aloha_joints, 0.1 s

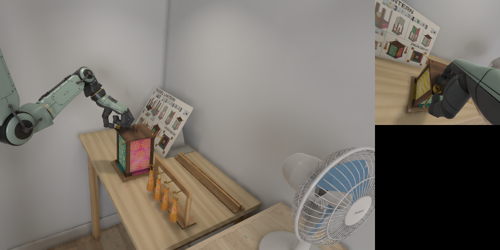R joints -53 5 106 -37 -93 61, 456 308 192, 4 -1 -100, 96 -27 5, 19, tips 22 29 129, 23 82 131, 8 53 83, -14 50 73. Torso joints 819. Base. Camera 340 -715 660, 37 84 -39, 93 -36 10
[-0.930, 0.085, 1.845, -0.639, -1.628, 1.072, 0.17, 0.022, 0.029, 0.129, 0.023, 0.082, 0.131, 0.008, 0.053, 0.083, -0.014, 0.050, 0.073, 0.819, 0.000, 0.000, 0.000]

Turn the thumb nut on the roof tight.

[-0.897, 0.042, 1.899, -0.571, -1.532, 0.916, 0.15, 0.022, 0.031, 0.129, 0.023, 0.082, 0.130, 0.008, 0.053, 0.089, -0.014, 0.049, 0.079, 0.819, 0.000, 0.000, 0.000]
